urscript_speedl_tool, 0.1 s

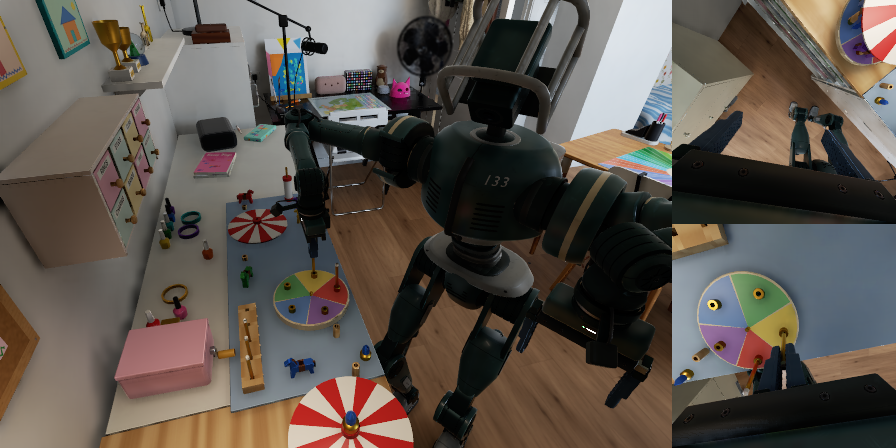R -65 623 756, 0 100 0, -26 0 97, 7. L 325 476 312, 0 100 0, -70 0 71, 110. Base. Camera 744, 0 58 82, 100 1 0

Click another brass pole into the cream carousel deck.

speedl(in_tool([-0.001, 0.003, 0.034, 0.00, -0.02, 0.00]), a=5) # right
rq_move(255) # right
speedl(in_tool([0.000, 0.000, 0.000, 0.00, 0.00, 0.00]), a=5) # left
rq_move(0) # left
set_base([0.000, 0.000, 0.00])
